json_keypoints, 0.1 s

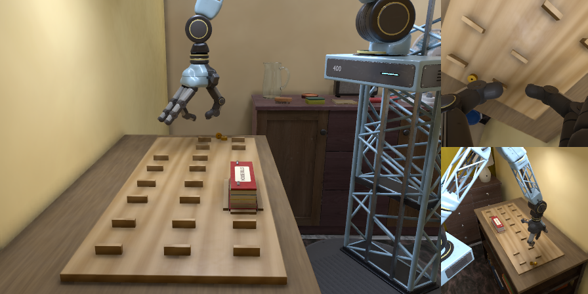R 574 -228 109, 0 1 -100, 100 9 0, 33, tips 0 -30 158, 30 125 157, 0 27 160, -30 122 159. Base. Camera 1014 879 367, -40 -87 -28, -91 42 0
{"arm": {"points": [574.1, -228.4, 229.3, 547.4, -230.2, 109.3, 600.4, -225.2, 109.3], "thumb": [0.0, -29.6, 157.8], "index": [30.3, 124.7, 157.0], "middle": [0.0, 26.9, 160.1], "ring": [-30.3, 122.2, 159.2]}, "base": [0.0, 0.0, 0.000]}

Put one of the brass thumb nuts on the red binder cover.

{"arm": {"points": [560.3, -234.5, 229.2, 533.2, -227.6, 109.5, 584.5, -240.5, 108.8], "thumb": [0.0, -29.5, 157.9], "index": [30.3, 124.8, 157.3], "middle": [0.0, 26.6, 160.0], "ring": [-30.3, 125.5, 156.1]}}
